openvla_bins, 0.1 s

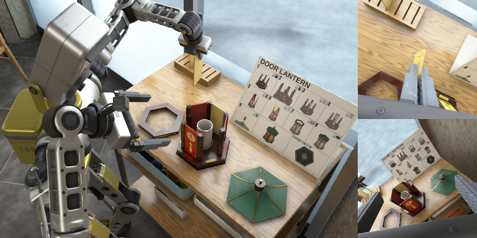R -55 1 792, 76 -2 65, 39 82 -43, 110. L 77 -243 1366, 20 35 91, 87 38 -33, 3. Base. Camera 1133, -1 -67 -74

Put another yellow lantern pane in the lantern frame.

128 128 128 128 128 128 255 123 136 109 127 124 124 0 128 128 128
